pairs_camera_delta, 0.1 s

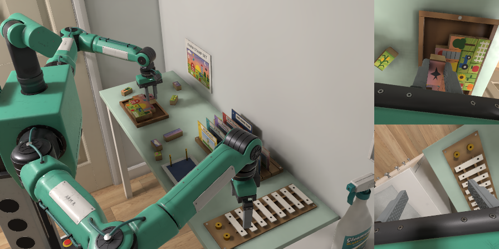R 144 222 1047, 6 82 57, -15 -55 82, 110. L -167 -128 1829, 7 82 57, -92 27 -28, 26. Base. Camera 1004, -6 -82 -57

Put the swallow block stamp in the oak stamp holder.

R: position x=+0 y=+0 z=+0 | L: position x=+18 y=+29 z=-36 rotation rx=-0.2 ry=-2.9 rz=-1.9 grip=-10 | base forward=+0 left=+0 turn_left=+0.0
